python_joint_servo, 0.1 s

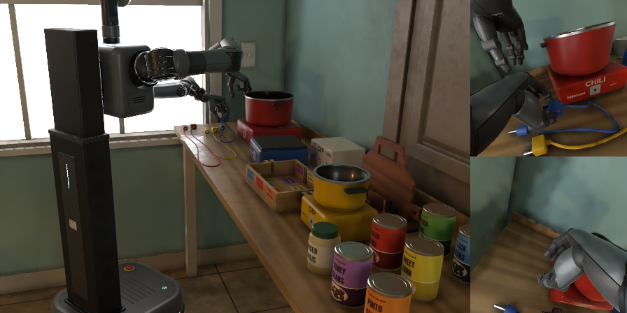R joints 84 32 -66 63 -131 90 -86, 698 -54 170, 8 8 -99, 69 -73 0, 35, tips 16 21 123, 26 72 125, 6 72 125, -13 40 67. L joints 39 38 -52 105 44 -42 43, 586 -54 80, -3 -48 -88, -86 46 -22, 9, tips 16 -28 123, 25 -63 125, 6 -45 63, -14 -43 56. Torso joints 634. Base. Camera -988 -1452 574, 73 61 -31, 65 -76 1
right.servo_j([1.471, 0.558, -1.157, 1.095, -2.283, 1.578, -1.505])
right.gripper.move(0.035)
right.move_thumb(0.016, 0.021, 0.123)
right.move_index(0.026, 0.072, 0.125)
right.move_middle(0.006, 0.072, 0.125)
right.move_ring(-0.013, 0.040, 0.067)
left.servo_j([0.686, 0.655, -0.902, 1.834, 0.772, -0.727, 0.758])
left.gripper.move(0.009)
left.move_thumb(0.016, -0.028, 0.123)
left.move_index(0.025, -0.063, 0.125)
left.move_middle(0.006, -0.045, 0.063)
left.move_ring(-0.014, -0.043, 0.056)
torso.move(0.634)
base.move(0.000, 0.000, 0.000)

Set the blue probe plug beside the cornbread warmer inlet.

right.servo_j([1.408, 0.519, -1.157, 1.138, -2.339, 1.575, -1.442])
right.move_thumb(0.017, 0.020, 0.123)
right.move_ring(-0.013, 0.040, 0.066)
left.servo_j([0.504, 0.605, -0.873, 1.951, 0.519, -0.670, 0.882])
left.gripper.move(0.000)
left.move_thumb(0.026, -0.066, 0.106)
left.move_index(0.022, -0.028, 0.106)
left.move_ring(-0.013, -0.043, 0.056)
torso.move(0.637)
